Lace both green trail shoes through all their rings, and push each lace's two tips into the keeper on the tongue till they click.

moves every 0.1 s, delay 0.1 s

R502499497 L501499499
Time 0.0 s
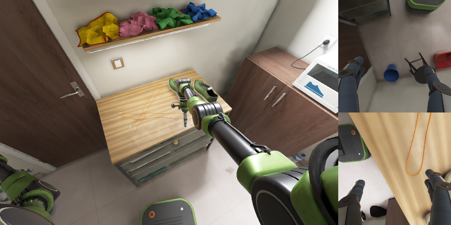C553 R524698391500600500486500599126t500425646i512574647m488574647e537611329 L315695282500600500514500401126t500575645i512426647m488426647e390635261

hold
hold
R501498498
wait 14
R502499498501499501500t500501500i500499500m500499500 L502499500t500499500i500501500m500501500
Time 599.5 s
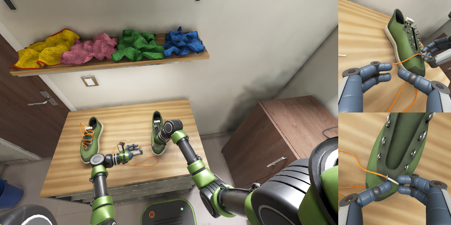C553 R488707346496597525585491552010t500486629i512513631m488513630e545655265 L454706337555551567583459463010t500514630i512487631m488487631e444656233

hold
hold
Rt500499501
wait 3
Rt500505500i500495500m500495500
R500500500
Rt500505500i500495500m500495500
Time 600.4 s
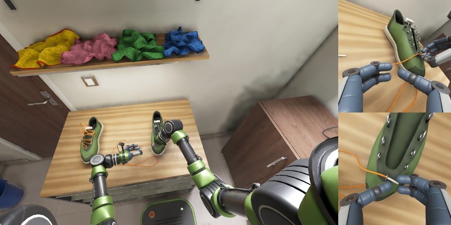C553 R488707346496597525585491552006t500488629i512511631m488511631e545655265 L453706338555550567583459463010t500514630i512487631m488487631e444656234

Rt500505500i500495500m500495500
Rt500500501i500499500m500499500
Rt500503499i500497499m500498499
Rt500506496i500495497m500495497
Rt500509494i500492496m500492496
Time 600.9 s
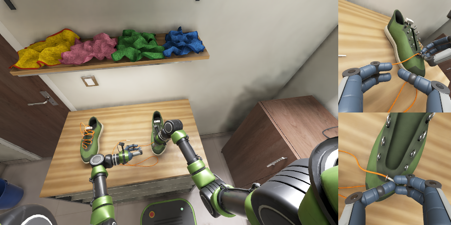C553 R488707346496597525585491552000t500493629i512506630m488506630e545655265 L453706338555550567583459463010t500514630i512487631m488487631e444656234

Ri500493496
Rt500505497i500495497m500495498
Rt500503499i500497499m500498500 L501499499
R501499499t500500501i500499500m500500501
R505498499
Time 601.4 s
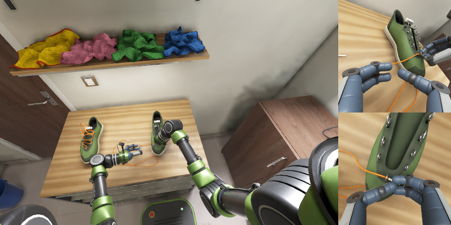C553 R488707346496597525585491552000t500496627i512504630m488503630e545655265 L453706338555550567583459463010t500514630i512487631m488487631e444656234

R510497500
R517495499t500502500i500498499m500498499
R524494498
R527494496t500502499
R526494496i500497498
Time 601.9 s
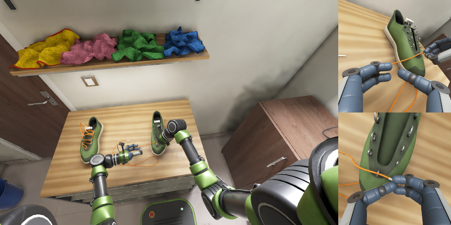C553 R493705346496597525585491552000t500496628i512505631m488504630e546655263 L453706337555550567583459463010t500514630i512487631m488487631e444656233

R519496497
hold
hold
R501499499
hold
hold
